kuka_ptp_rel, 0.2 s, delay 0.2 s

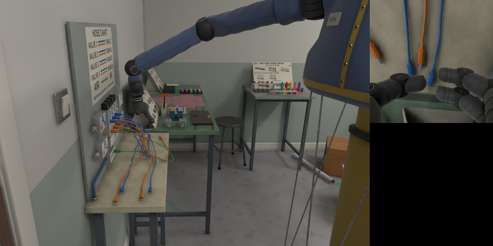R joints 73 58 -102 60 -68 -5 107, 750 -777 52, -9 -16 -98, 98 -21 -5, 14, tips 0 -19 159, 15 17 160, -15 17 160. Torso joints 913. Base. Camera 870 772 606, -22 -92 -32, -97 23 1

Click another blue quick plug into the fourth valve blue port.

PTP_REL {A1 -0.47, A2 -0.20, A3 0.16, A4 -0.78, A5 0.23, A6 0.08, A7 0.50}
GRIP(14.0)
